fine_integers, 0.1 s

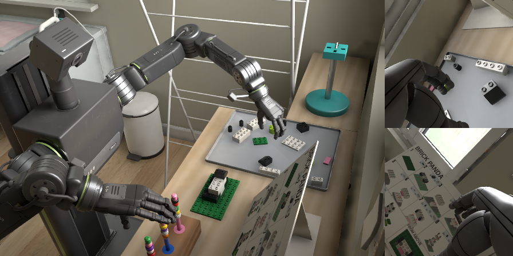R 470 -280 286, 31 14 -94, 85 40 34, 81, tips 13 -10 103, 18 89 104, 3 90 105, -11 90 102, -24 88 86. L 572 275 102, 4 8 -100, -90 44 0, 50, tips 12 -8 105, 20 -71 105, 5 -71 106, -8 -34 55, -18 -33 50. Base. Camera 771 -652 854, -36 70 -61, 91 40 -8
47043,-28021,28600,15712,24633,4340,8060,1255,-1038,10328,1774,8899,10427,331,8962,10528,-1054,8990,10218,-2366,8784,8576,57196,27452,10238,-16252,26011,745,5026,1204,-782,10471,2028,-7068,10545,479,-7068,10551,-808,-3432,5542,-1769,-3272,5032,0,0,0

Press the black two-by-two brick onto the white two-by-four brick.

47050,-28009,28587,15720,24643,4340,8060,1252,-1034,10329,1776,8898,10428,329,8961,10529,-1056,8989,10218,-2367,8783,8577,60489,33824,9097,-14194,26727,1246,5047,1210,-792,10473,2026,-7087,10545,476,-7086,10554,-810,-3437,5546,-1793,-3316,4982,-17,6,0
